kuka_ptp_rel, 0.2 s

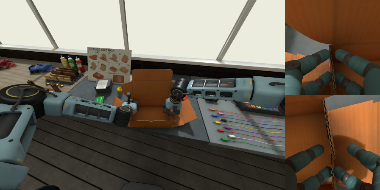R joints 110 31 -122 99 -85 63 -25, 510 -126 56, 17 -1 -99, -1 -100 1, 33, tips 19 -20 131, 19 29 131, -19 7 128, -19 -7 128. L joints 93 39 -116 122 -160 73 15, 536 115 67, 81 0 -58, 0 -100 0, 6, tips 19 11 131, 19 -11 131, -19 -6 127, -19 7 128. Torso joints 679. Base. Head 6 43. Camera 134 8 534, 73 7 -68, 10 -99 0

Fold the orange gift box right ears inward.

R: GRIP(2.3)
R: SET_thumb({thumb_x 0.0, thumb_y 7.8, thumb_z -4.8})
R: SET_index({index_x 0.0, index_y -7.3, index_z -3.8})
L: GRIP(5.8)
